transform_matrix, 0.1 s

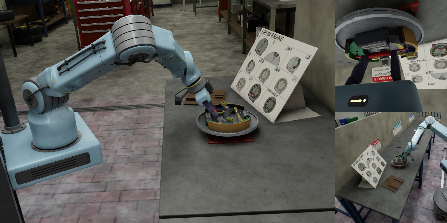R 581 -168 86, 47 -24 -85, 46 89 0, 52. Base. Camera -54 -1118 580, 40 82 -40, 89 -46 -7
matrix: -0.749 0.463 0.474 0.581 0.394 0.886 -0.244 -0.168 -0.533 0.004 -0.846 0.086; gripper: 0.052
base: 0.000 0.000 0.000

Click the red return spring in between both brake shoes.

matrix: -0.747 0.461 0.479 0.581 0.392 0.888 -0.241 -0.168 -0.536 0.008 -0.844 0.079; gripper: 0.043
